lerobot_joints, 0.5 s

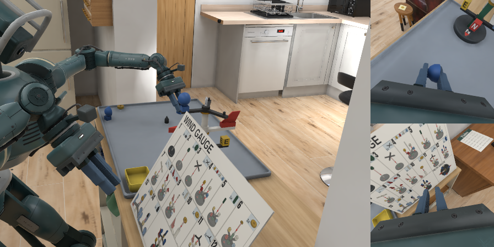R joints 141 83 -106 133 -98 89 58, 403 -341 1046, 66 -12 -74, -17 -98 0, 16. L joints 102 79 -99 91 -63 57 -39, 526 394 914, 49 -46 -74, -69 -73 0, 22. Torso joints 270. Base. Camera 540 -933 1450, 0 91 -41, 100 2 4
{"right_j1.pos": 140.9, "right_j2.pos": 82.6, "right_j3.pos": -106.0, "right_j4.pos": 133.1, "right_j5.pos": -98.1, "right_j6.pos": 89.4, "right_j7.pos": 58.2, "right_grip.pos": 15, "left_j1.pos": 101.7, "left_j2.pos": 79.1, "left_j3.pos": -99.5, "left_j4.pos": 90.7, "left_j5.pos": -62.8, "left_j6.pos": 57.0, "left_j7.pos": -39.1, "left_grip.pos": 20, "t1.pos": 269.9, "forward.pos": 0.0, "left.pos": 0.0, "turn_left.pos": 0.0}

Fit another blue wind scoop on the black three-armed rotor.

{"right_j1.pos": 141.2, "right_j2.pos": 82.4, "right_j3.pos": -105.8, "right_j4.pos": 132.7, "right_j5.pos": -97.7, "right_j6.pos": 89.6, "right_j7.pos": 58.1, "right_grip.pos": 15, "left_j1.pos": 113.2, "left_j2.pos": 66.0, "left_j3.pos": -101.4, "left_j4.pos": 90.8, "left_j5.pos": -66.6, "left_j6.pos": 59.7, "left_j7.pos": -20.9, "left_grip.pos": 0, "t1.pos": 267.1, "forward.pos": 0.0, "left.pos": 0.0, "turn_left.pos": 0.0}
